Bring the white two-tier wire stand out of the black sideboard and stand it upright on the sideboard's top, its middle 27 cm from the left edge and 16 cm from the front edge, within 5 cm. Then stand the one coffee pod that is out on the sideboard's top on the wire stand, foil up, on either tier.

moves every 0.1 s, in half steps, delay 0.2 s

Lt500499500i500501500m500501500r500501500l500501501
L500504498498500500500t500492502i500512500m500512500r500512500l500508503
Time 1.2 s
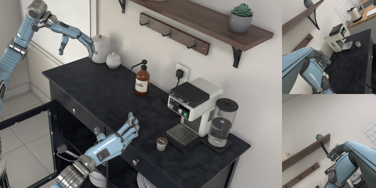C534 R488688474492508599590457511108t516523626i525655627m507655627r489656622l472656603e407741388 L438678581500600500400500503108t516477626i525345627m507345627r489344622l472344603e363692607

L499514494496498503500t500490502l500509503
L498528488493496507500t500489500i500512500m500512500r500512500l500512501
L497544482488492510500t500492499i500505500m500505500r500505500l500504499
L496560476482490513500t500496499i500505500m500505500r500505500l500504499
L495576470477488518500i500504500m500504500r500504500l500502500
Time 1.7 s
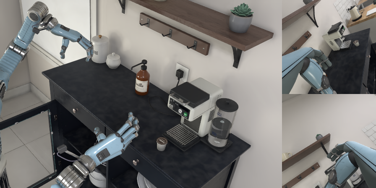C534 R489688474492508599590457511108t516523626i525655627m507655627r489656622l472656603e407741388 L438682579496600496400496501092t516466628i525358627m506358627r489357622l472357607e363693607

L494586469473486521500
L494590467471486521500t500497498
L494592465471486521500
L494592465473486521500t500496500
L492592465473486521500t500499500i500502500m500501500e475540494
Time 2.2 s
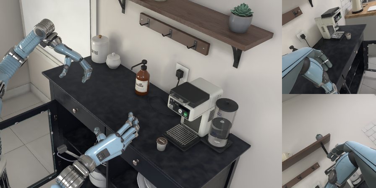C534 R489688474492508599590457511108t516523626i525655627m507655627r489656622l472656603e407741388 L436705569480593470403477492085t516464627i525363627m506362627r489362622l472359606e360703607

L492592465471484521500t500495501i500505501m500503500e472540493
R498498498 L492594467471484519500t500499500i500499500m500501500e475542488
L492594469473486519500i500498500m500499500
L489594475477482516500
L485594484478478512500
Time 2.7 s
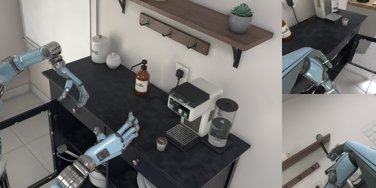C534 R488687474492508599590457511108t516523626i525655627m507655627r489656622l472656603e407741388 L433731558469576443412455488078t516459628i525364628m506364627r489362622l472359606e353715605

L479596498481476508500
L475598509484472503500
L473598517486468499500
L472598525487466496500
L471592530491466496500
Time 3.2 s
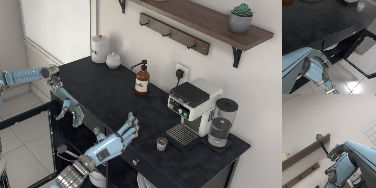C534 R488687474492508599590457511108t516523626i525655627m507655627r489656622l472656603e407741388 L429757556479560423420444478080t516459627i525363628m506363627r489362622l472359606e339731597

L471582530493466493500
L474566527496466491500
L476550527498466488500
R500500500 L478534526499466486500
L482522524503466483500
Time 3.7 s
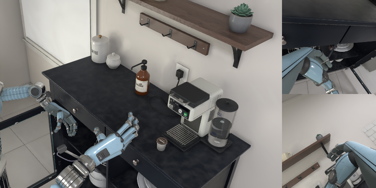C534 R488687474492508599590457511108t516523626i525655627m507655627r489656622l472656603e407741388 L423779563510554416426448458080t516459627i525363628m506363627r489362622l472359606e317744576

L484516521505468481500
L484514521505468481500
L484512521505468481500
L483512519503468481500e477502429
L485512517503472485500e479492451
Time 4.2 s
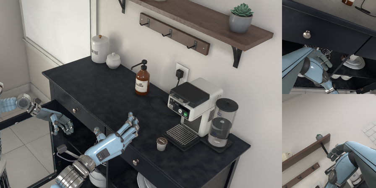C534 R488687474492508599590457511108t516523626i525655627m507655627r489656622l472656603e407741388 L419785570545551427436461434080t516459627i525363628m506363627r489362622l472359606e305750552

L488510514502478487500e486494466
L494508509500484490500e490496477
L495504507501488494500e494496487
L497502505
hold
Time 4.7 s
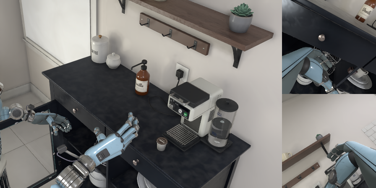C534 R488688474492508599590457511108t516523626i525655627m507655627r489656622l472656603e407741388 L417787575566545440447471420080t516459627i525363628m506363627r489362622l472359606e300749539

L500500500500500500500
hold
hold
R500504500 L500504500
R502514500e501510496 L500512500e500510500
R502526500e503520493 L500524500e500520500
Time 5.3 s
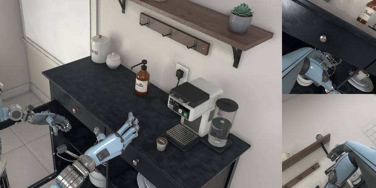C534 R488688474492508599590457511108t516523626i525655627m507655627r489656622l472656603e407741388 L417788575567545441448471419080t516459627i525363628m506363627r489362622l472359606e299749538

R502536500e504532491 L500534500e500526502
R500542500e503540493 L500542500e500530502
R500550500e501544492 L500550500500500502500e502532502
R500548500500500502500e501542492 L500548500e503532504
R500544500e505540493 L500542500e502530502
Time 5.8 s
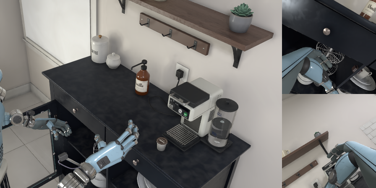C534 R489697474492508599590457511108t516523626i525655627m507655627r489656622l472656603e407748387 L417797576567546441448471419080t516459627i525363628m506363627r489362622l472359606e300754538

R500540500e505540493 L500540500e500528502
R500540500e505540493 L500540500e501526504
R500540500e505540493 L498540500e501526504
R500540500e505540493 L498540500e502526502
R500538500e507540495 L500538498e502526502
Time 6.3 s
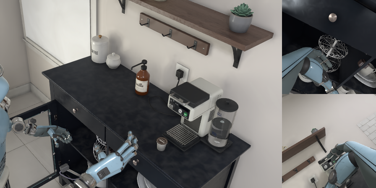C534 R489710474492508599590458511108t516523626i525655627m507655627r489656622l472656603e408760385 L417809575566546441449471419080t516459627i525363628m506363627r489362622l472359606e300763539

R500536500e507542495 L500538500e503524504
R500538500e508544497 L500540500e503524506
R498538500e508544497 L500538500e503524506
R500540500e508546497 L500538500e503522506
R498538500e508546499 L500538500e503522508
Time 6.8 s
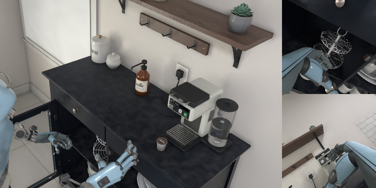C534 R489721474492508599590458511108t516523626i525655627m507655627r489656622l472656603e410771383 L417821575566546441449471419080t516459627i525363628m506363627r489362622l472359606e301770540

R498536500e508546499 L500538500e503520508
R498538500e508546497 L500540500e504520509
R498534500e510546498 L500536500e504518509
R498524500500500498500e514546501 L500526500500500498500e501514508
R496510501e510528500 L500514500e501506506
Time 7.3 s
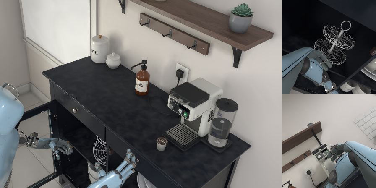C534 R489732474492508599590458511108t516523626i525655627m507655627r489656622l472656603e412784383 L417832575566546441449471419080t516459627i525363628m506363627r489362622l472359606e302776542

R496502501
hold
R500502500
hold
hold
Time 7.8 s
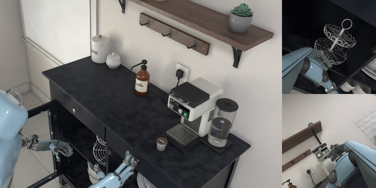C534 R488734474492508599590457511108t516523626i525655627m507655627r489656622l472656603e414791383 L417834575567545441448472419080t516459627i525363628m506363627r489362622l472359606e302777544

L505502503500498498500
L514504508501496494500
L523508516502494489500
L533514525502490487500
L545518533501486482500
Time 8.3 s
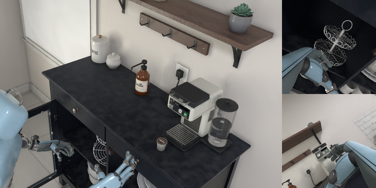C534 R488734474492508599590458511108t516523626i525655627m507655627r489656622l472656603e414791383 L419835577570543443449474418080t516459627i525363628m506363627r489362622l472359606e303780543

L554522539502482477500
L561524544504480475500
L565526545503478473500
L567526545503478473500
L567526547505478473500
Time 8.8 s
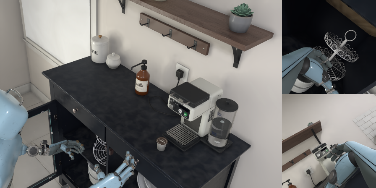C534 R489734474492508599590458511108t516523626i525655627m507655627r489656622l472656603e414791383 L434840588585528455458485411080t516459627i525363628m506363627r489362622l472359606e315796544

L566526549504478475500
L566524549502478477500
L563520554503478481500
L559516556503478485500
L553510559502480489500
